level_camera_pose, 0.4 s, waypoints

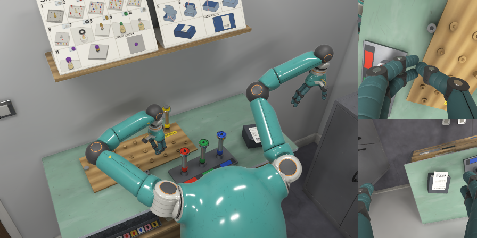R 568 970 1204, 0 100 0, -97 0 -26, 126, tips 0 -75 146, 12 74 147, -12 74 147. L -112 1209 1128, 0 100 0, -71 0 70, 0, tips 0 6 145, 12 -6 147, -12 -5 147. Base. Camera 1376, -1 67 74, 100 1 0
R642743551500600500403500474126t500500500i500500500m500500500 L472802532500600500429500570000t500500500i500500500m500500500 B500500500

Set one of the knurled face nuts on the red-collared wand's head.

L467808531500600500412500547030t500519500i500482500m500481500
